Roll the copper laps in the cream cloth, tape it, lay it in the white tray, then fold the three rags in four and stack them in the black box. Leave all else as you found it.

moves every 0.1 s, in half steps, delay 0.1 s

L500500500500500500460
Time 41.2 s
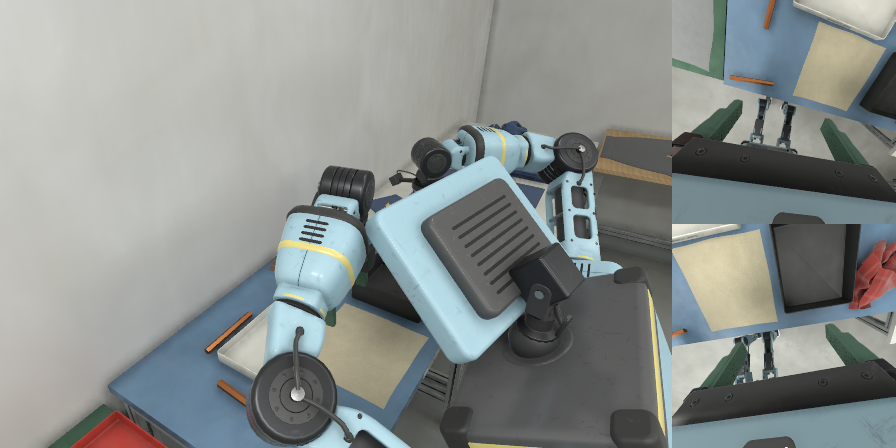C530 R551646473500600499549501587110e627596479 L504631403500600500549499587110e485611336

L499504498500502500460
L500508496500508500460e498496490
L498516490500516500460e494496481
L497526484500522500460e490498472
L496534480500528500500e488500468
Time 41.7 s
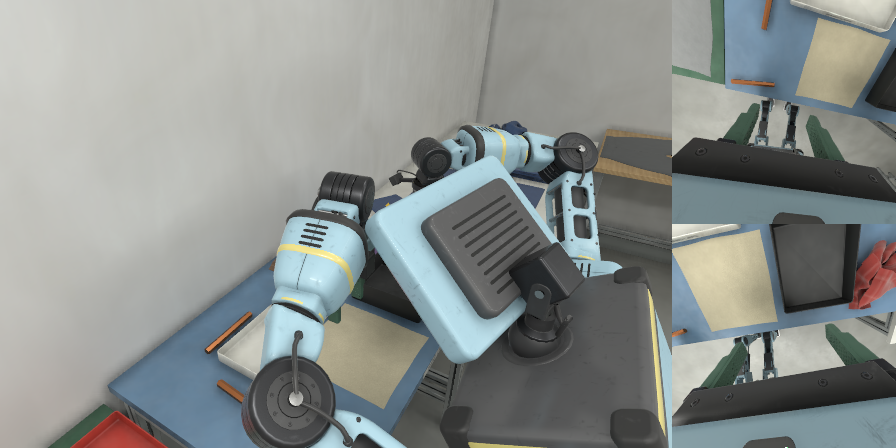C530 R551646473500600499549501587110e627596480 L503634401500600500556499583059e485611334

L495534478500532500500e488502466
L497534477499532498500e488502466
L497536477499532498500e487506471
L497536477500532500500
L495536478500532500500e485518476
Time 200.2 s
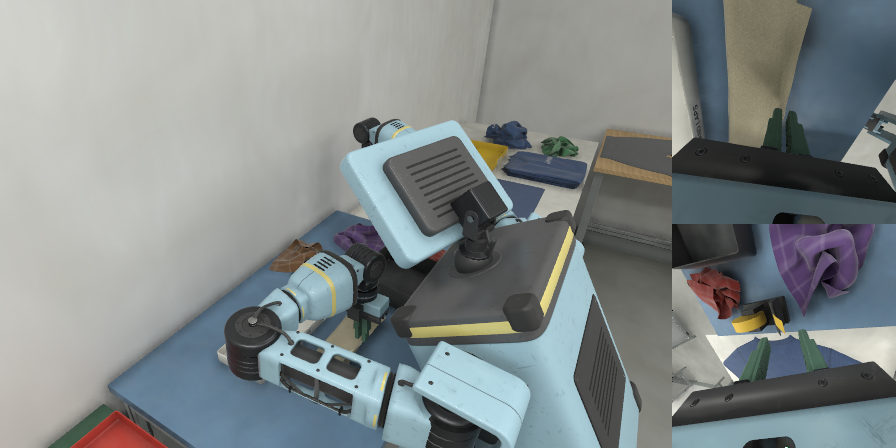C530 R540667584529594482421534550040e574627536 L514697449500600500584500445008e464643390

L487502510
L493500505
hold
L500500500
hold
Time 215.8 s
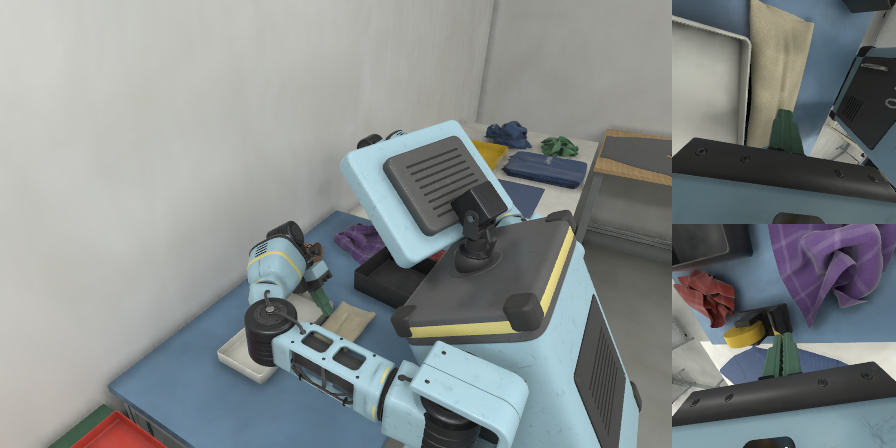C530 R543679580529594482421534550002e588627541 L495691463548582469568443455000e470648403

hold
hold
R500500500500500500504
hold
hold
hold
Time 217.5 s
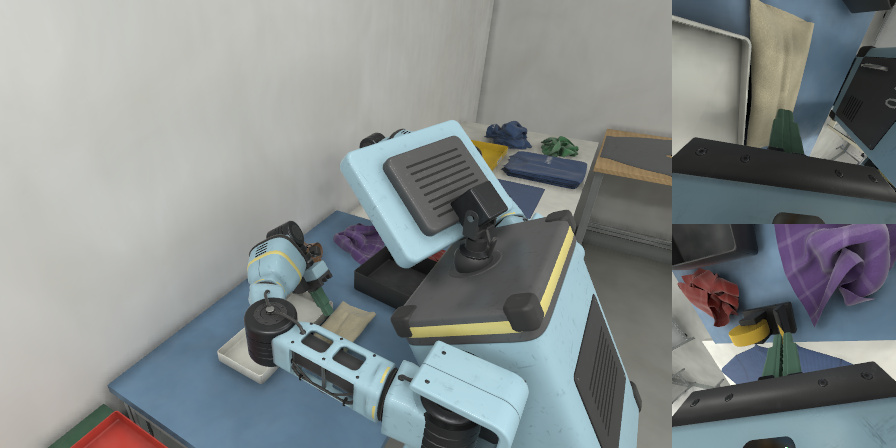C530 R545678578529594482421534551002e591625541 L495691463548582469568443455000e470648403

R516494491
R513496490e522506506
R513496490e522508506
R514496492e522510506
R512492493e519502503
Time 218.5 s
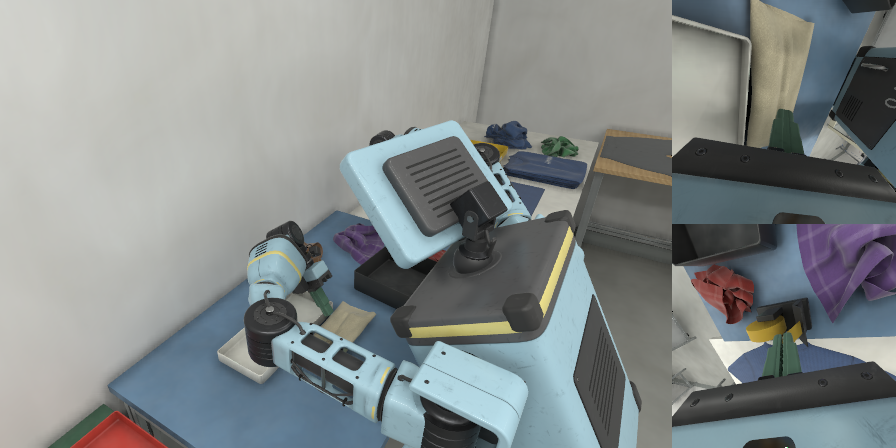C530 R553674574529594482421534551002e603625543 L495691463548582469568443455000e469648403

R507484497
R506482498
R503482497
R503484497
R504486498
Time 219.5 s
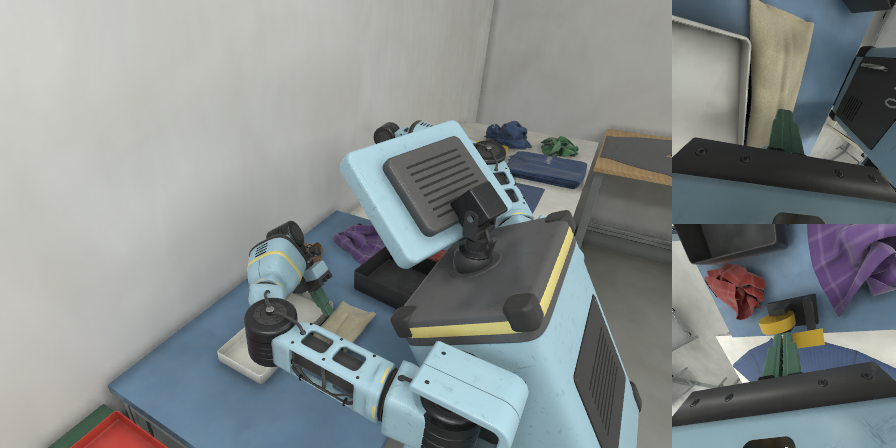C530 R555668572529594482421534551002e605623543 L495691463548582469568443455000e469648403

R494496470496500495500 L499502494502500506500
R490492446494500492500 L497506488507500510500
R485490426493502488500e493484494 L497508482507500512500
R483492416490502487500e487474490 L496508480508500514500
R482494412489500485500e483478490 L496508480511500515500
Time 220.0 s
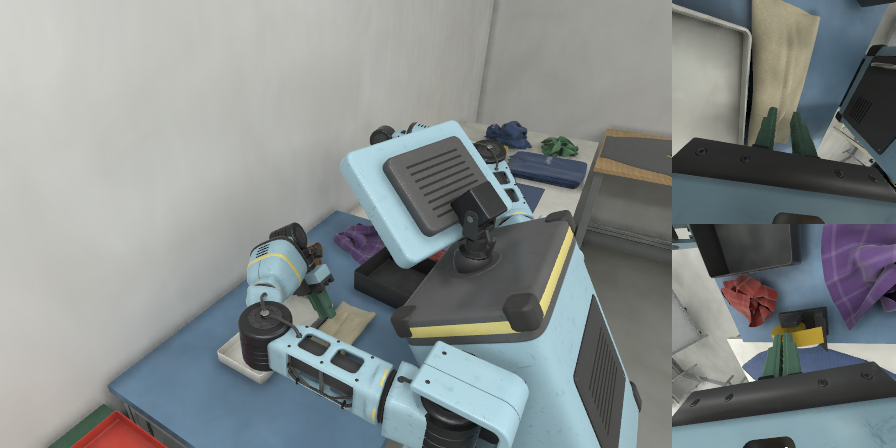C530 R553666561534591478423541550002e605622542 L495692460542586472572449453020e467647398

R484498411489500485500e480486493 L496506480511500515500
R483504409489502485500e479494496 L496506480511500515500
R484508411489502485500e477498497 L496508480509500516500
R483510409487500486500e472510501 L498508479509500516500
R482510412487500486500 L496508480510500513500
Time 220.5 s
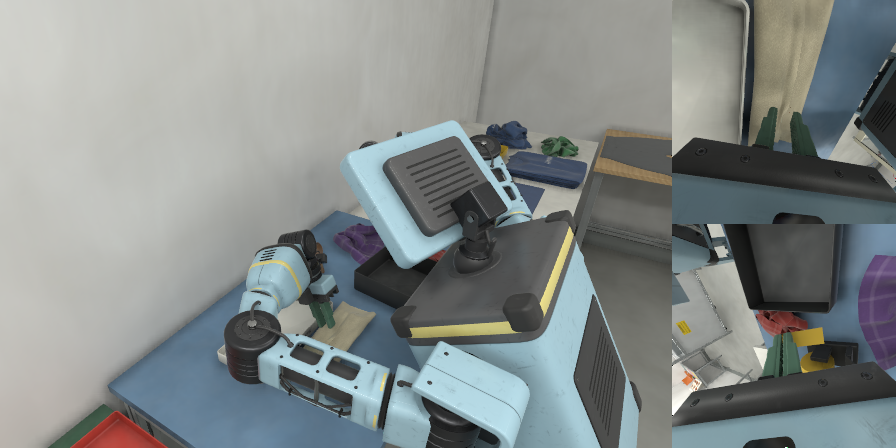C530 R549667537547583471430555546002e600618540 L494694455529594481578465449020e463644389

R482510412489500485500 L496506480510500513500
R482510412490500487500 L496506480511500515500
R483510409490502487500e458496490 L497506482511500515500
R484510411489502485500e455496487 L498508486508500514500
R482510412489500485500e450498485 L499508487508500514500
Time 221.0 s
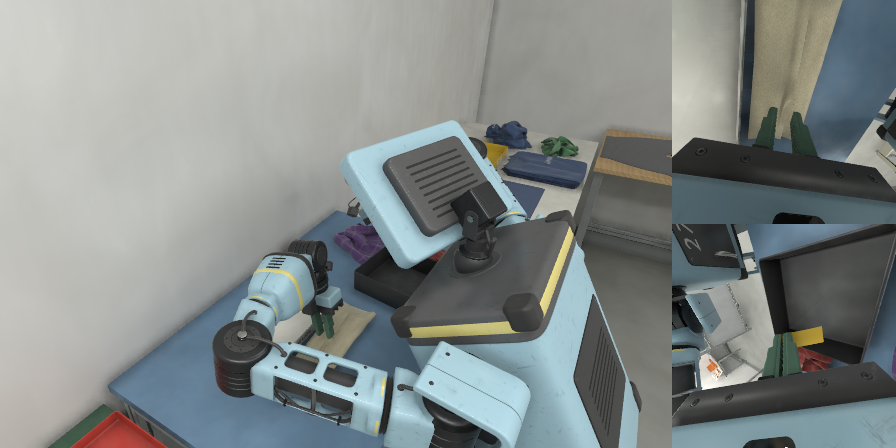C530 R544670513557573463439568540002e590619539 L493696449515598490582482446020e460642381

R481510415487500486500e450504485 L500510489509500511500
R482510418490500487500e452506484 L501508491509500511500
R484514428491502489500e456506484 L499510492507500512500
R485518439492502491500e457512486 L499508492507500510500
R487522449494500492500e462528492 L500508496505500507500
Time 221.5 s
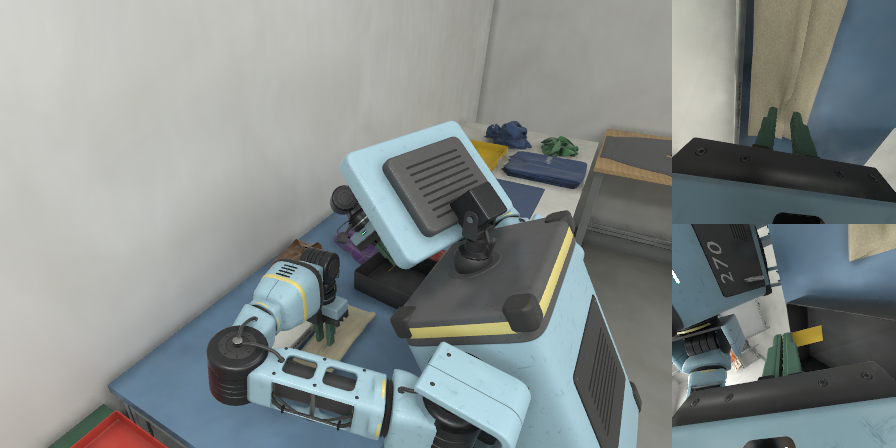C530 R540673490566562457448579534002e576620534 L492698447503600498584496445020e459641377

R487526454494500492500e469538498 L499510498502500504500
R485526456495502493500 L500510500
R485524456495500493500 L500508500
R488522457495500493500 L500508500
R487522460495500493500 L500508500
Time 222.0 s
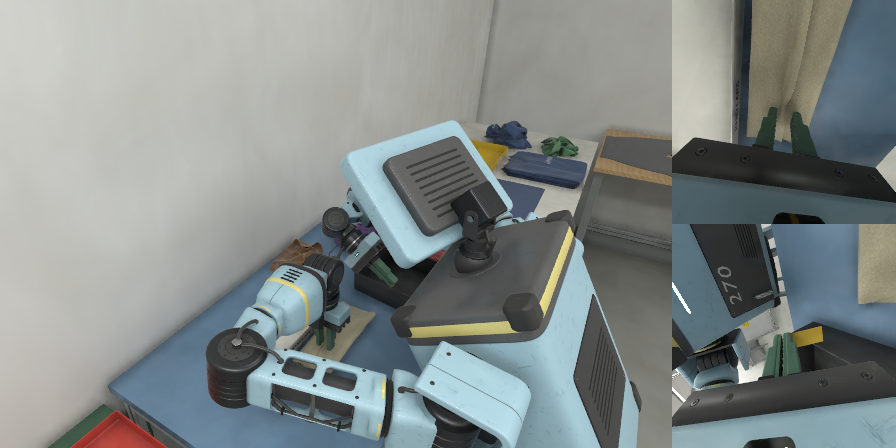C530 R536679477571554455454584530002e566627531 L492701446500600500584500445020e459642376

R490518472496500495500 L500506500
R495510483 L500504500
R498504490499502498500
hold
hold
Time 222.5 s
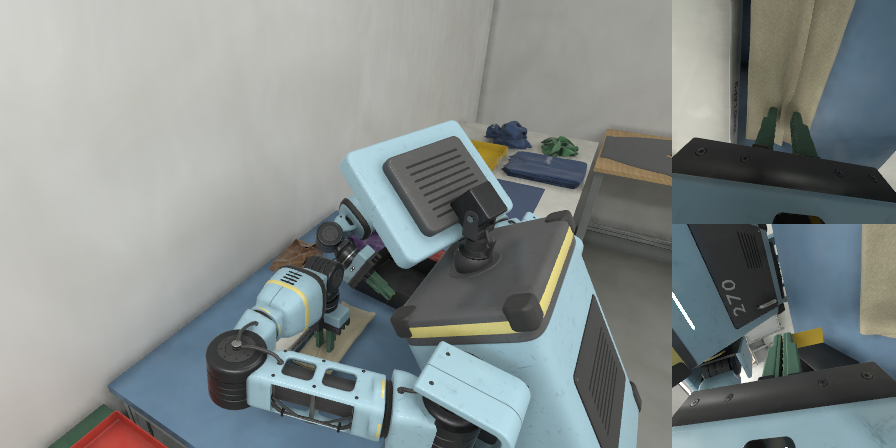C530 R534683470573550453458586528002e560631529 L492702446500600500584500445020e459643376

hold
L500500500500500500497
L500500500500500500497
L500500500500500500497
hold
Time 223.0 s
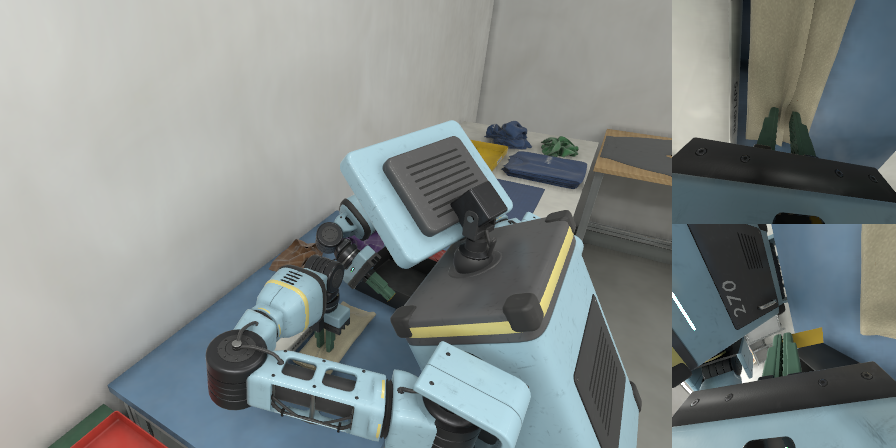C530 R534683470573550453458587528002e560631529 L492702446500600500584500445014e459643376

L500500500500500500497
hold
L500500500500500500497
hold
L500500500500500500497
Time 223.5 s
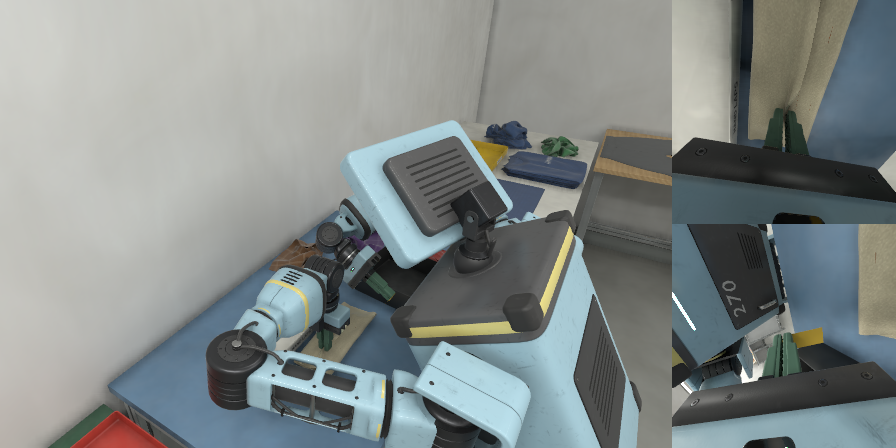C530 R534683470572550453458587528002e560631529 L492702446500600500584500445006e459643376

hold
hold
hold
hold
L500502500500500500506
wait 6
L502498499
L504494498
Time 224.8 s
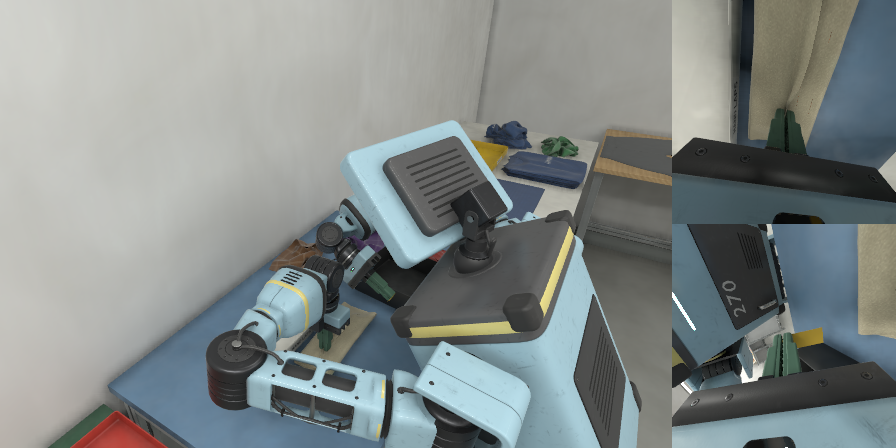C530 R534683470573550453458587528002e560631529 L492702446500600500584500445002e459643376

L503492497
L503492497
L504494498
L502494499
Le502488499
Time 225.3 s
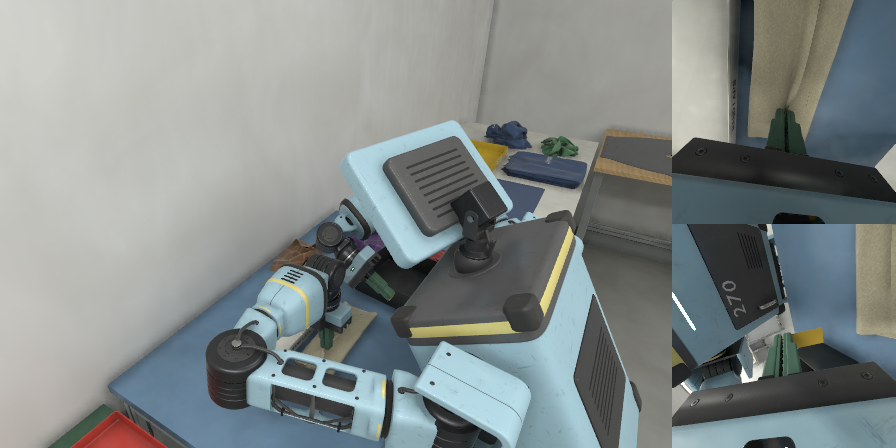C530 R534683470573550453458587528002e560631529 L493700445500600500584500445002e459642376

L500498500
hold
hold
hold
hold
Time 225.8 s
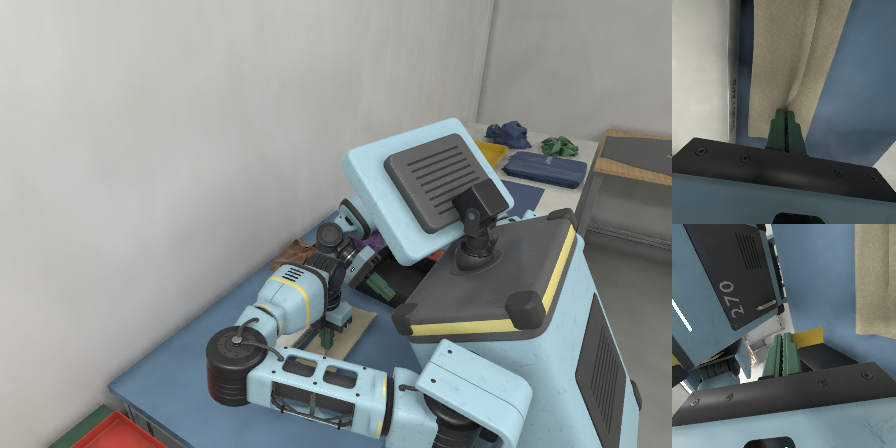C530 R534683470573550453458587528002e560631528 L493700445500600500584500445002e459641376

L498496501
L496492502
L496488502
L496488502
L496488502
L495488504
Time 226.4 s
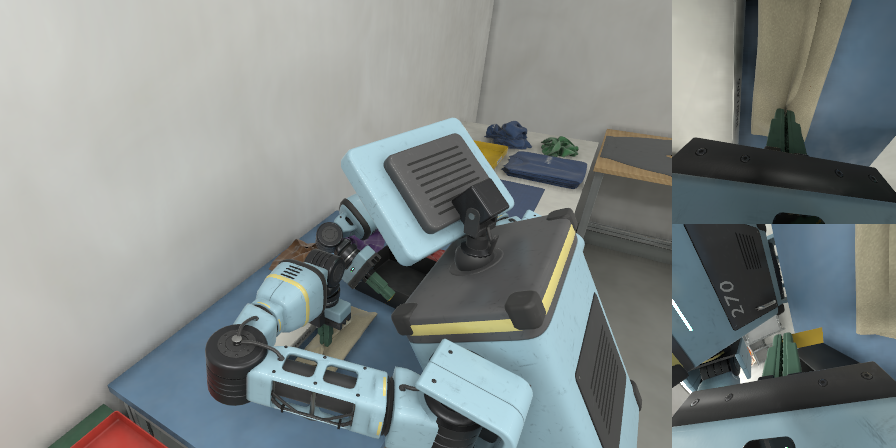C530 R534683470573550453458587528002e560631528 L493698446500600500584500445002e459640376

L495488504
L497490503
hold
hold
hold
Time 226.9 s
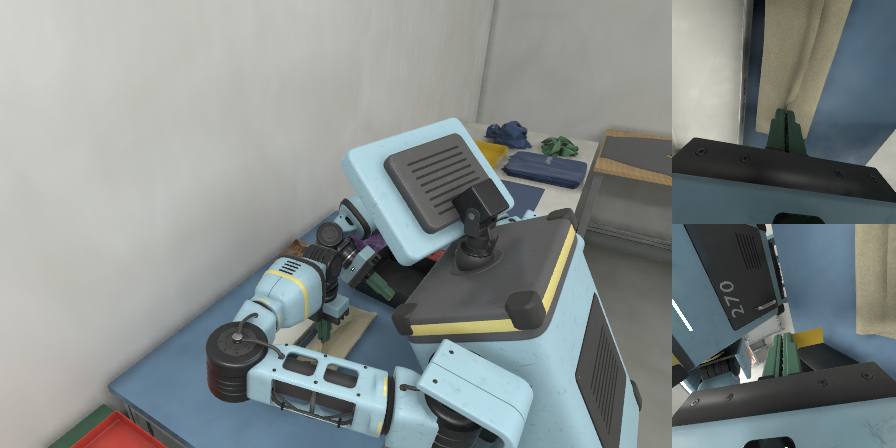C530 R534683470572550453458587528002e560631528 L492695446500600500584500445002e459638376

L503502497
L507502495
L508502494
L510504493
L512504493
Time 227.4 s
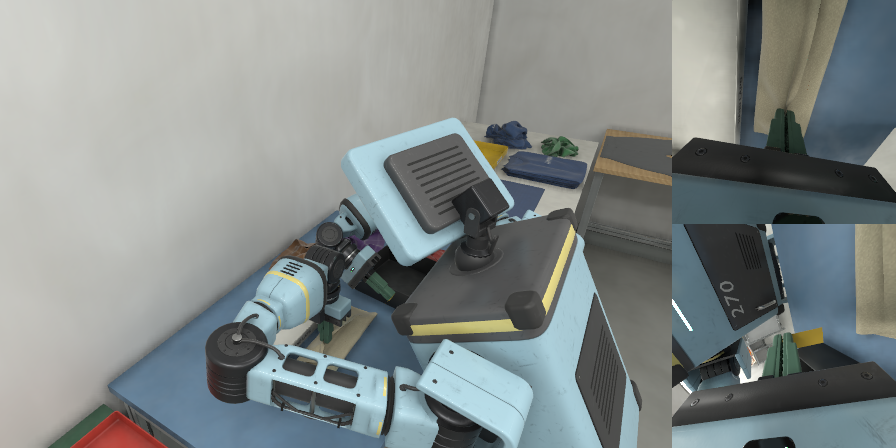C530 R534683470572550453458587528002e560631528 L493696445500600500584500445002e459639376

L510504493
L510504493
L509504492
L509504492
L508506494
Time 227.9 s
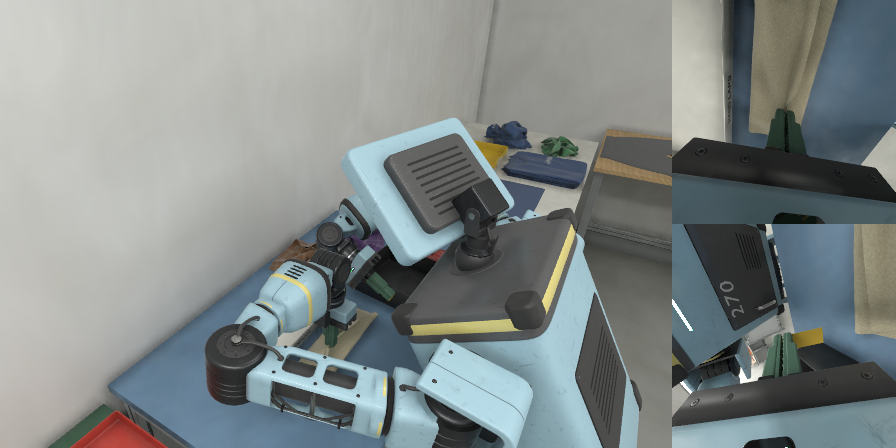C530 R534683470573550453458587528002e560631528 L496697443500600500584500445002e459639376

L507510497
L504512498
L501512497
L501512497
L504512498
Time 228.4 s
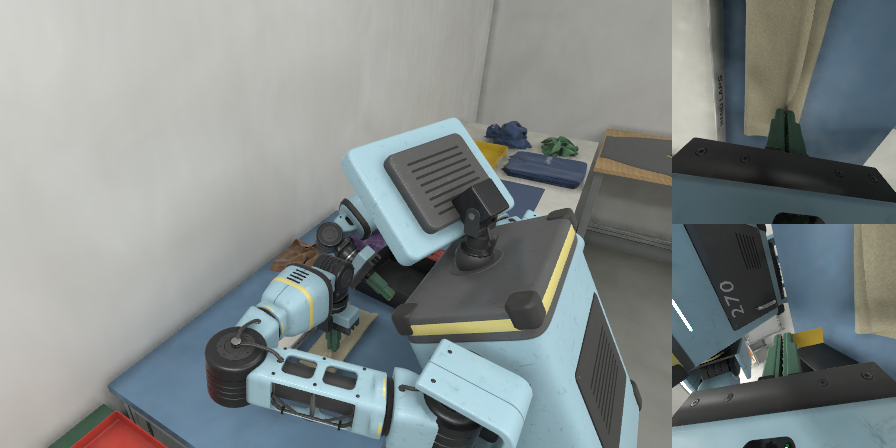C530 R534683470573550453458587528002e560631528 L497699443500600500584500445002e459641375

L502510499
hold
hold
hold
L502500499500500500510
hold
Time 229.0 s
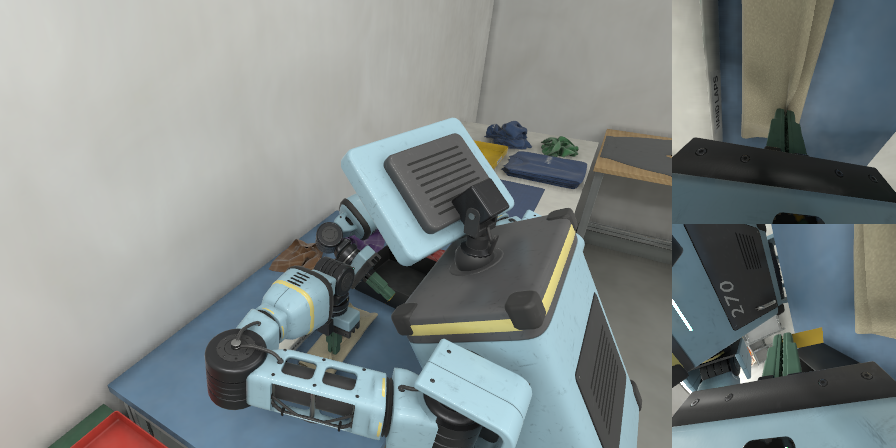C530 R534683470573550453458587528002e560631528 L498701442500600500584500445002e459642376

hold
hold
hold
L500502500
hold
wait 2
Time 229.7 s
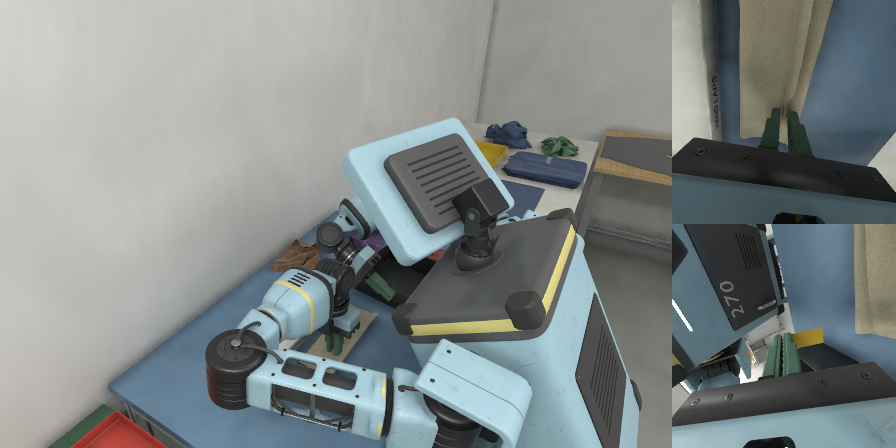C530 R534683470573550453458587528002e560631528 L498701442500600500584500445012e459642376

R494504492 L502496499
R487506480e483516492 L502492499
R480508469e476530489 L501490497
R476512465 L501488497e503486501
R473514464 L502486499
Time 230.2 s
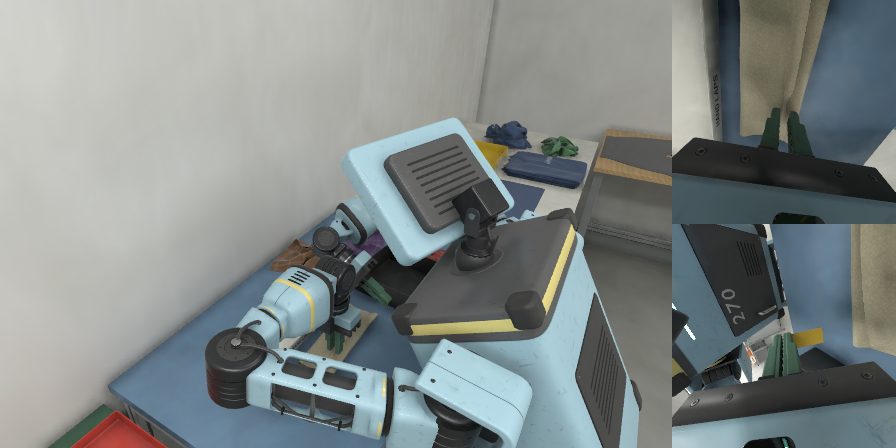C530 R531685465573550453458587528002e557634527 L498700442500600500584500445012e459641375

R475512463 L504486498501500502500
R478514468e474524481 L507494495504500505500
R480514474e478534485 L510496493506500508500
R484514479e484532489 L513498490507500512500
R485514480e482516484 L515500489508500514500
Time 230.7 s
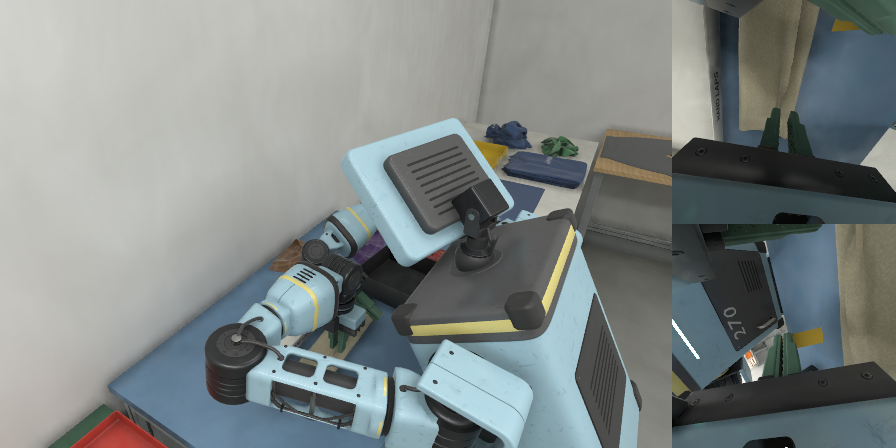C530 R525689456573550453458587528002e550640521 L500697441495600503584506445012e459638375

R482516479 L515504489508500514500
R482514479 L516502491510500513500
R483514481 L517502488510500513500
R485512485 L517500488509500516500
R487508495 L515500489509500516500
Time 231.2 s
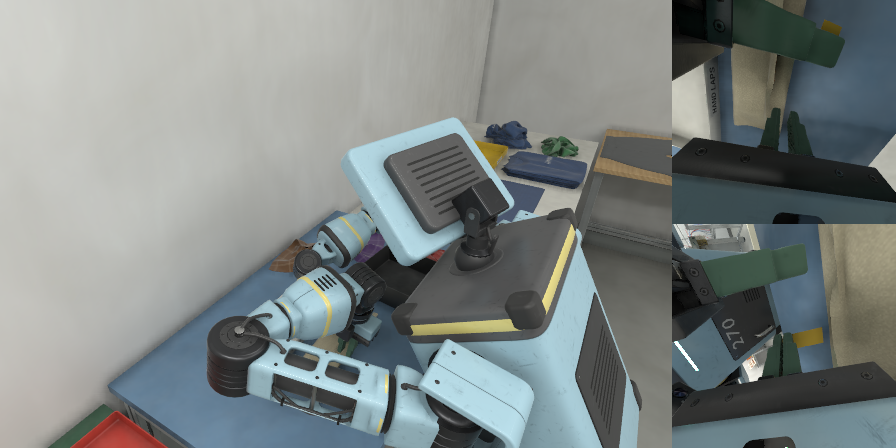C530 R520693451573550453458587528002e545644516 L505698438482598512582521447012e460636377

R488506503 L515502489510500513500
R492504506 L514502492508500509500
R493502505 L510500493506500508500
hold
L502500499501500502500
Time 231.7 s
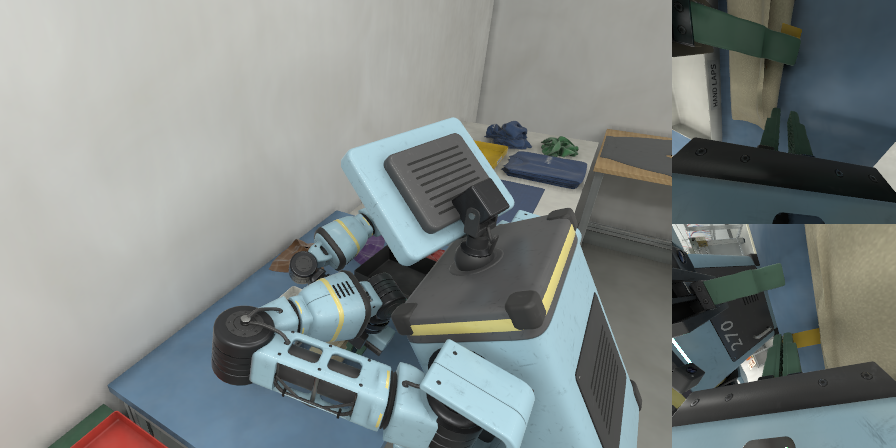C530 R518694451572550453458586528002e543646514 L508698436472594519579534449012e461634381

hold
hold
R496502502
R495500504
R493500505
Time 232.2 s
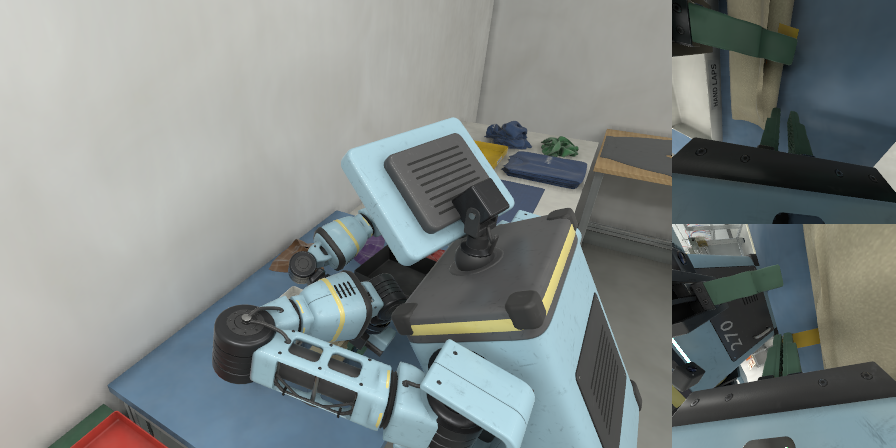C530 R517694451572550453458586528002e543646514 L508698436471594519579534449012e462634381

R492498506
R492498506
R492496506
R490496507
R490496507
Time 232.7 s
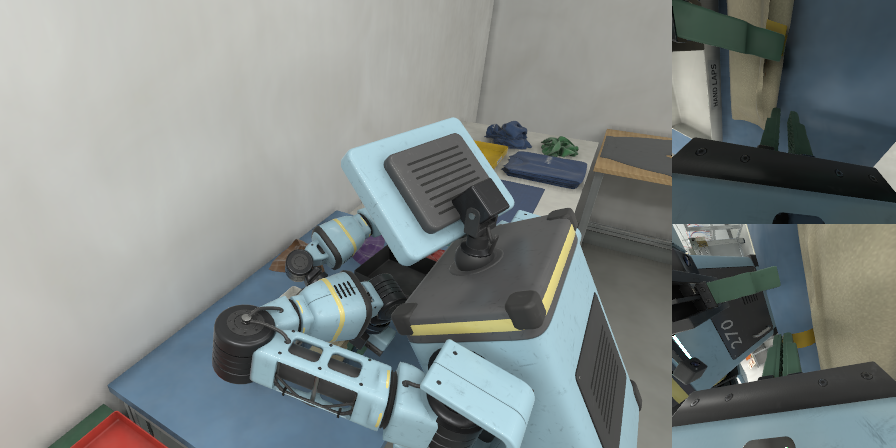C530 R515693453572550453458586528002e542646513 L508698436471594519579534449012e462634381

R490496507e495494493
R492498506e495494493
R492498506
R493498505
hold
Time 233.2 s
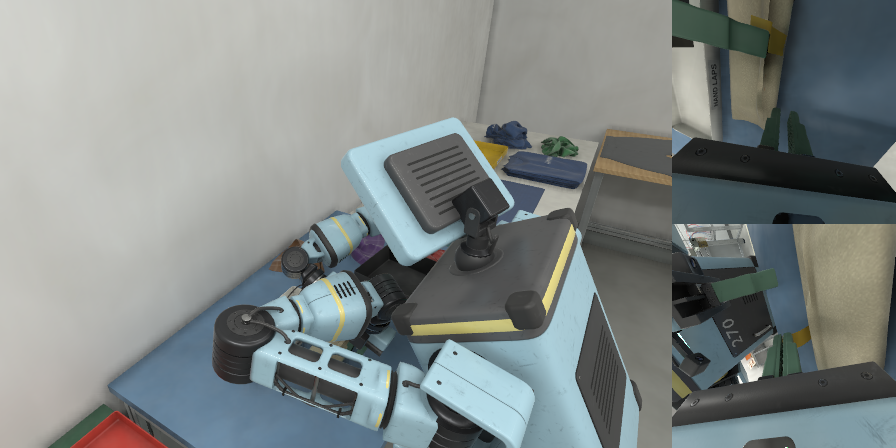C530 R513692454572550453458586528002e541645512 L508698436471594519579534449012e462634381

R498500501
hold
hold
L507506510502500504496
R499502503 L517512523505500507500
R497502503 L523516534507500510500e521502559
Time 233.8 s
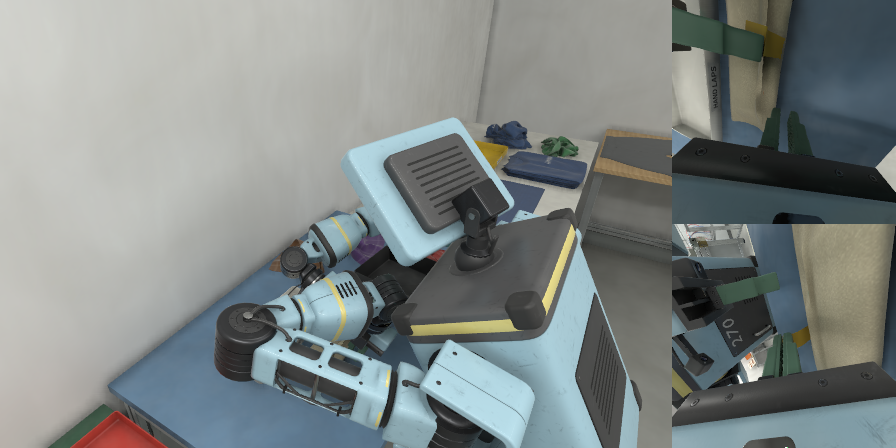C530 R512692455573550453458586528002e541646511 L509699437470593520578536449012e462634383

R497502503 L526518539507500512500e526500565
R496502502 L523518542507500510500e530504563
R496502502 L520516541505500507497
R496502502 L517514540504502505500
R497502503 L515514539
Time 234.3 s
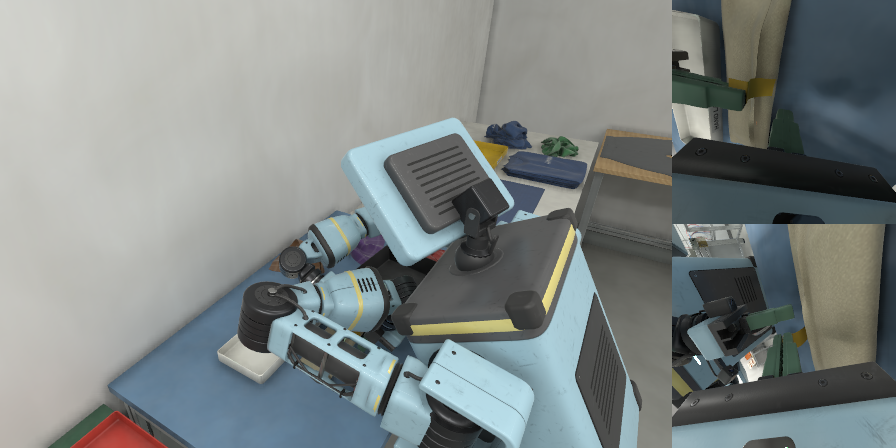C530 R511693455572550453458586528002e541646511 L515703448462589524575545451000e469635399

R497502503 L509510531501500502500
R496502502 L501506522
R496502502 L493504514
L492504508
L495502504
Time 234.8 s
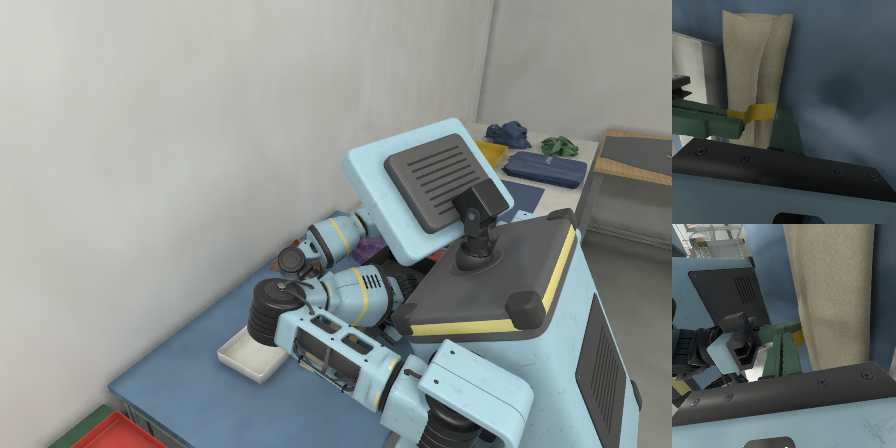C530 R510693456572550453458586528002e540647510 L516706455461589525574547452000e472638405

L498500501
R500500500
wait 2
R498500501 L498500501
R496502502 L497500503
R494502502 L495500504
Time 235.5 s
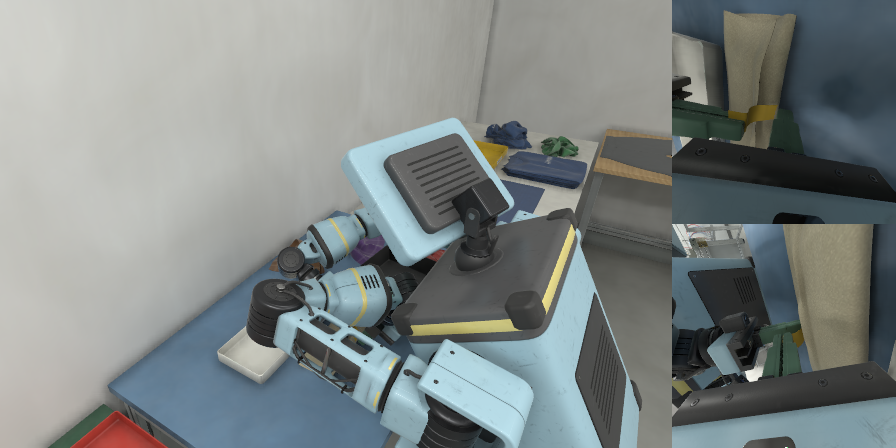C530 R510693456572550453458586528002e540647510 L515706455461589525574546451000e472638404

R495502504 L493500503
R497500503 L493500503
R496502502 L495500504
R494502502 L495500504501500502500
L494500502
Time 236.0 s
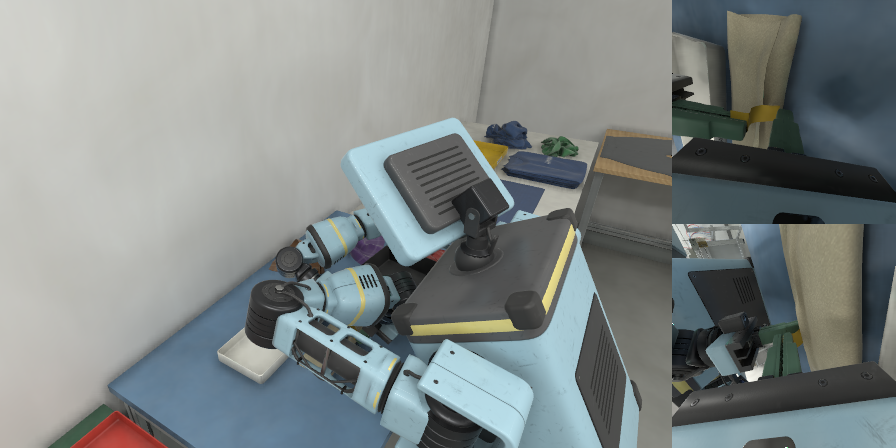C530 R509694457572550453458586528002e540648509 L514706456461589525574546451000e471638403

R498500501 L496500502
hold
hold
R497502503501500502500
R495504504502500506500
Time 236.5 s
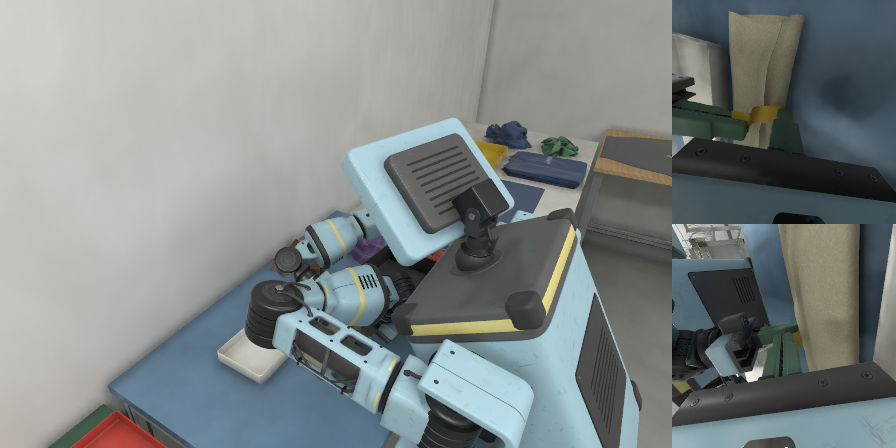C530 R508694457572550453458586528002e539648509 L513706456460588526574547452000e471638403

R493504505505500507500
R492506506506500508500
R491508504507500510500
R491510504507500512500
R493508505507500512500e503478503
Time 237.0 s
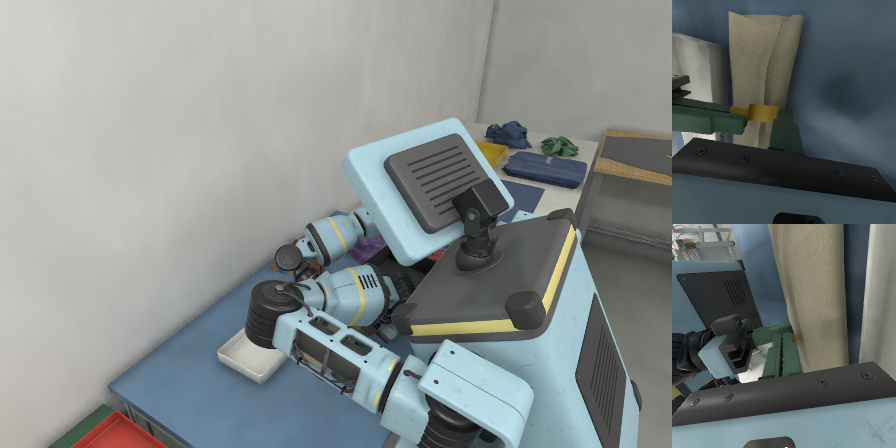C530 R506695458569557455452582531002e540646509 L513706456460588526574547452000e471638403

R495506504507500512500e502482504
R496504502505500507500
hold
hold
hold
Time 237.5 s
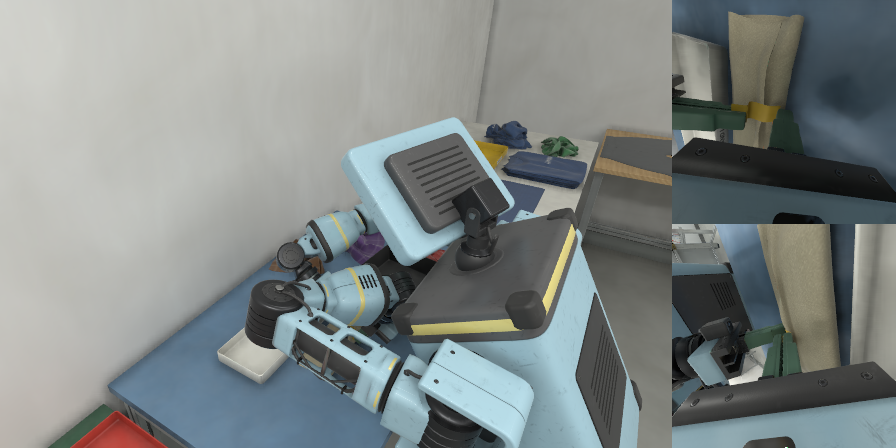C530 R505697459564564458446577535002e540644510 L513706456460588526574547452000e471638403

L502498499
L504496498
L504492498
L500490500
L496488502
L493486505
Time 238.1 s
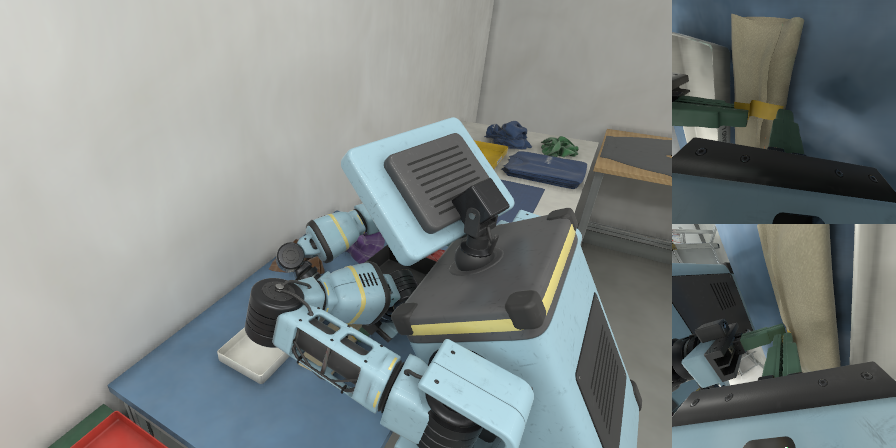C530 R505697459564564458446577535002e540644510 L514704456460588526574547452000e471637403

L493488505
L493492505
L492496506
L492498506
L493502505
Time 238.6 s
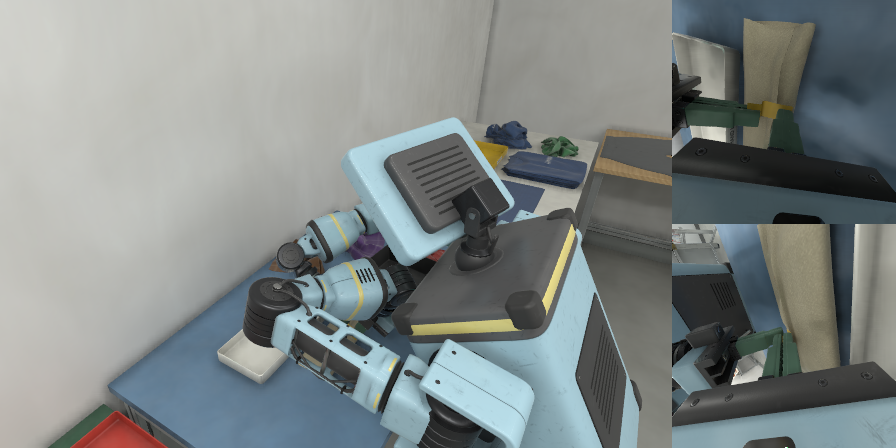C530 R505697459564564458446577535002e540644510 L511702458460588526574547452000e471635402

L494504502
L494506502
L496506502
hold
hold
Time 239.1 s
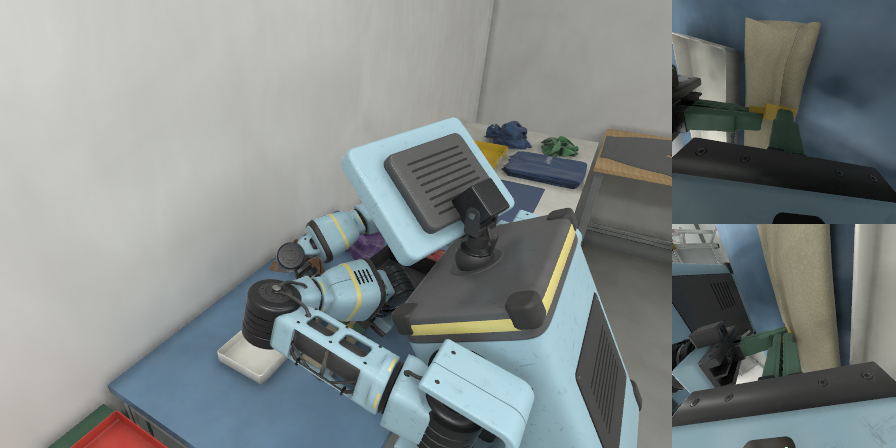C530 R505697459564564458446577535002e540644510 L510702458460588526574547452000e470636401

R497502503501500502500
R493502505 L498502501
R492502506503500503500
R492504506
R493504505501500502500
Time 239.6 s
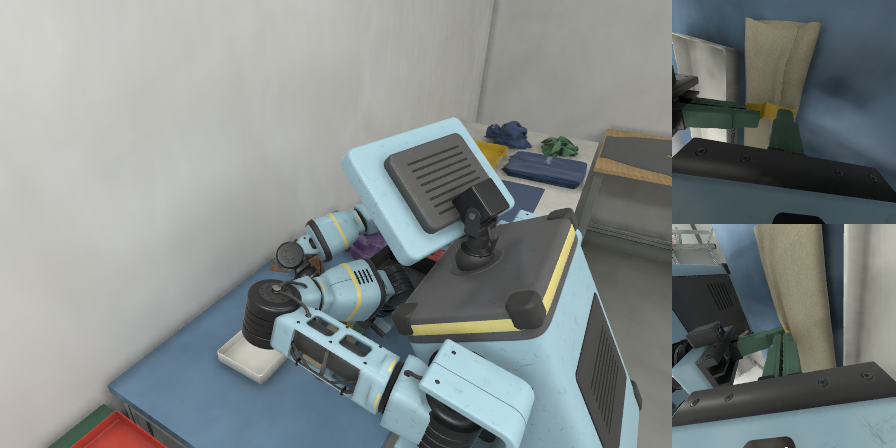C530 R504697460563566459445575536002e540643509 L510702458460588526574547452000e470636401

R493504505501500502500 L498504501
hold
hold
hold
R498500501501500502510
hold
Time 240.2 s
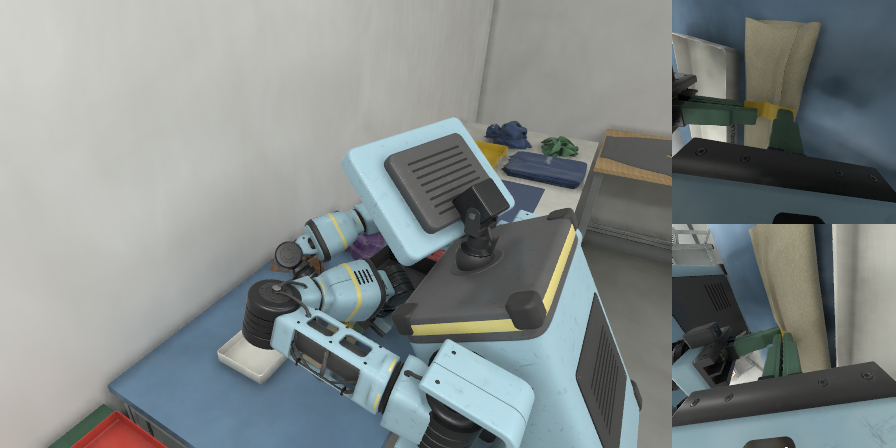C530 R503698461562567460444574536002e540644509 L510703458460588526574547452000e470636401

R496498502501500502500
R496498502
R495498504501500502500
R495498504503500501500
R493498505503500503500
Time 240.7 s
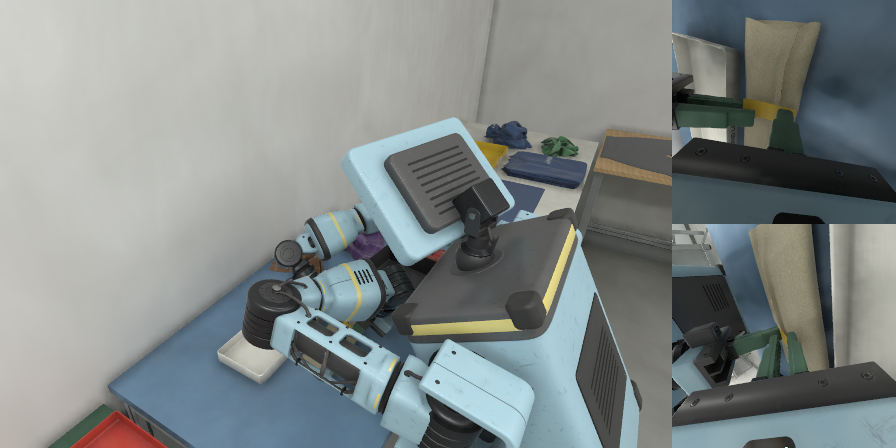C530 R502697461561568460443573537012e540643509 L510703458460588526574547452000e470636401

R493500505
R492500506501500502500
R491502504501500502500
R493502503
R495500504501500502500
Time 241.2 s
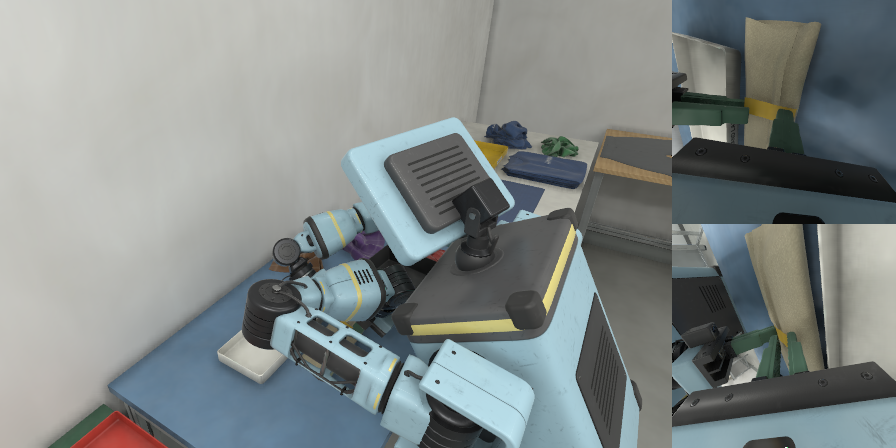C530 R500697462560570461441571538011e539643508 L510703458460588526574547452000e470636401

hold
hold
hold
R496502502
R493502505
R492502506
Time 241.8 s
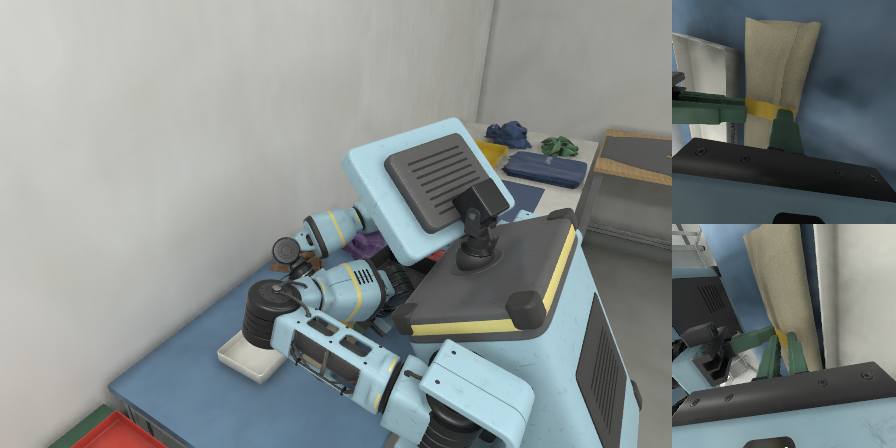C530 R499697463559571462441571539012e539643508 L510703458460588526574547452000e470636402

R490500507
R490500507e493496490
R491498510501500502500
R498490516504500505500
R502484521506502508500
